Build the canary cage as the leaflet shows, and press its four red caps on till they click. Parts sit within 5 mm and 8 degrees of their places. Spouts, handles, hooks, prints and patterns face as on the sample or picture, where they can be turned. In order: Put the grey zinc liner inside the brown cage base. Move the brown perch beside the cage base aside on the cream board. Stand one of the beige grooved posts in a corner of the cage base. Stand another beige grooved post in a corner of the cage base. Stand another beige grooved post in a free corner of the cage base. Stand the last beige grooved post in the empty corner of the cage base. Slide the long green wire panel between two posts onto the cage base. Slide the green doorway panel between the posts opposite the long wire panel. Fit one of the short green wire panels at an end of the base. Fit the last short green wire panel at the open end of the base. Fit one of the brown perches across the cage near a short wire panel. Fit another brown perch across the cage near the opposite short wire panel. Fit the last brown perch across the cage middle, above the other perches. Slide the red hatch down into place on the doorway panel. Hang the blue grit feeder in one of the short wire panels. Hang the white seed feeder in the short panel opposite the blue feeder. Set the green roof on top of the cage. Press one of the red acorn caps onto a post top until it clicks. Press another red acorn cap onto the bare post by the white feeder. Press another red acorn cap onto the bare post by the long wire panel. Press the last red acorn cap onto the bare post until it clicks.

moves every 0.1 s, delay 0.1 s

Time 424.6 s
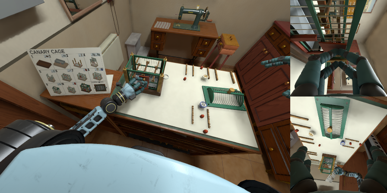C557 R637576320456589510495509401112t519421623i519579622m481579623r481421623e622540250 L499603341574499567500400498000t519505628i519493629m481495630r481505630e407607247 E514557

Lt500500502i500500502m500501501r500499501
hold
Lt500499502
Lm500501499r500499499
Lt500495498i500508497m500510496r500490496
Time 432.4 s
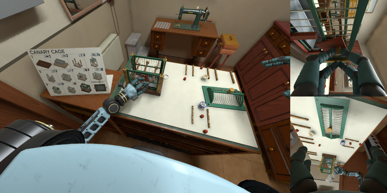C557 R637576320456589510495509401112t519421623i519579622m481579623r481421623e622540249 L501605341573501568504400498007t519510630i519487631m481495630r481505630e414610244 E514557

hold
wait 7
L498499500500500502500
L497499500500501504500
L496498500500501506500
L496498500500501507500
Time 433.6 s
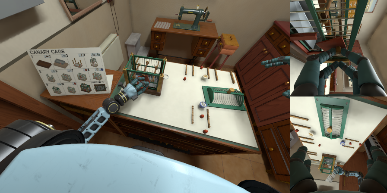C557 R637576320456589510495509401112t519421623i519579622m481579623r481421623e622540249 L501604341573502568505400498007t519511631i519487631m481495630r481505630e414611243 E514557

L496498501500501508500
L496498501500502507500
L496498501501502507500e496499507
L496499501501502507500e495498507
L496499500e497499505
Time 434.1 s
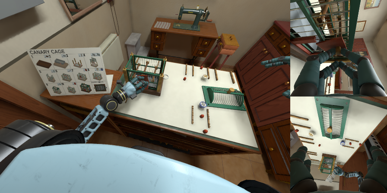C557 R637576320456589510495509401112t519421623i519579622m481579623r481421623e622540250 L500604342574510567515401498007t519511631i519487631m481495630r481505630e414611244 E514557

Le499500503
L498499499500500501500
hold
hold
hold
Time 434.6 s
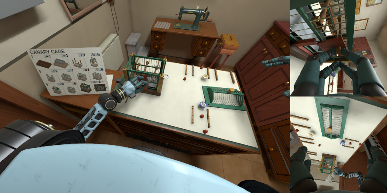C557 R637576320456589510495509401112t519421623i519579622m481579623r481421623e622540249 L499604342574513566519402497007t519511631i519487631m481495630r481505630e414611245 E514557

L498499500
L497499501500500501500
L496499501
L495499501501500502500
L496500500501500503500
L497501500501500504500
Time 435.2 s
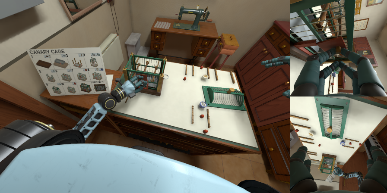C557 R637576320456589510495509401112t519421623i519579622m481579623r481421623e622540249 L499604342574513566521402497007t519511631i519487631m481495630r481505630e413610245 E514557

L499501499501500505500
L500502499502500506500
L501502499502500506500
L501502499502500506500
L501502499502500506500
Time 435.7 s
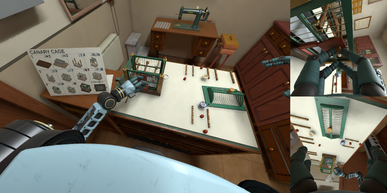C557 R637576320456589510495509401112t519421623i519579622m481579623r481421623e622540249 L499604342573517566527404495007t519511631i519487631m481495630r481505630e414611245 E514557

L501502499502500506500
L501501499501500505500
hold
hold
Li500521489
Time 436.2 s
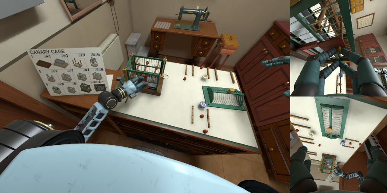C557 R637576320456589510495509401112t519421623i519579622m481579623r481421623e622540250 L499605342571521567534406493007t519511631i519487631m481495630r481505630e416612245 E514557

hold
hold
L499503498
L499508498
L499514498
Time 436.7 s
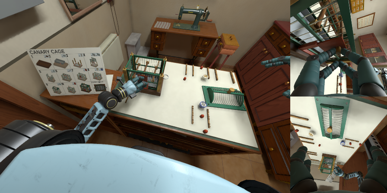C557 R637576320456589510495509401112t519421623i519579622m481579623r481421623e622540249 L500606342571522567535406493007t519511631i519488631m481495630r481505630e416612245 E514557

L499518498e492496501
L498521498499501500500e491495501
L498522498e492496501
L498519499e495497501
L499515499e497498501
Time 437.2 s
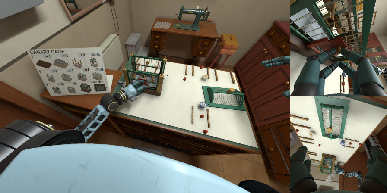C557 R637576320456589510495509401112t519421623i519579622m481579623r481421623e622540249 L500613342572522566534406494007t519511631i519488631m481495630r481505630e414611245 E514557

Le498499501
hold
L499502499
hold
hold
